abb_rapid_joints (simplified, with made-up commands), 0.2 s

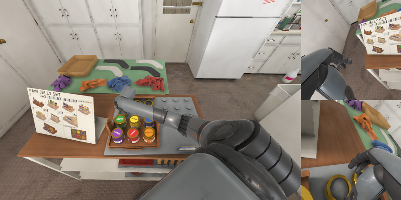R joints 27 29 -34 85 22 -60 29, 654 -174 74, -2 -2 -100, 98 17 -2, 73, tips 17 2 124, 28 92 125, 6 91 124, -13 40 67. L joints -3 65 43 133 77 -103 25, 416 421 444, 0 0 -100, -100 0 0, 96, tips 17 13 122, 29 -106 123, 6 -107 125, -18 -107 121. Torso joints 736. Base. Head -35 46. Camera 116 -46 692, 57 -40 -72, -57 -82 0
T_ROB_R: MoveAbsJ [27.4,29.0,-34.1,85.2,22.1,-60.5,28.6], v10, fine, tool0;
T_ROB_R: g_MoveTo 72.7;
T_ROB_R: Set_thumb [16.8,2.2,123.6];
T_ROB_R: Set_index [27.7,91.5,124.7];
T_ROB_R: Set_middle [5.6,91.3,124.2];
T_ROB_R: Set_ring [-13.1,40.1,66.8];
T_ROB_L: MoveAbsJ [-2.6,65.3,43.2,133.3,77.1,-103.3,24.7], v10, fine, tool0;
T_ROB_L: g_MoveTo 96.0;
T_ROB_L: Set_thumb [16.8,12.7,122.0];
T_ROB_L: Set_index [29.1,-106.0,123.5];
T_ROB_L: Set_middle [5.6,-106.9,124.6];
T_ROB_L: Set_ring [-18.0,-107.0,121.0];
Set_torso [736.4];
Set_base [0.0,0.0,0.0];
Set_head [-34.7,46.1];

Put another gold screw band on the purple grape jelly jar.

T_ROB_R: MoveAbsJ [27.4,29.0,-34.1,85.4,22.0,-60.6,28.7], v10, fine, tool0;
T_ROB_R: g_MoveTo 72.9;
T_ROB_R: Set_thumb [16.5,1.4,123.7];
T_ROB_R: Set_index [27.5,91.4,124.8];
T_ROB_R: Set_ring [-13.2,40.0,66.3];
T_ROB_L: MoveAbsJ [-2.7,65.1,43.5,133.3,77.2,-103.5,24.6], v10, fine, tool0;
Set_base [0.1,0.0,0.0];
Set_head [-34.7,46.0];
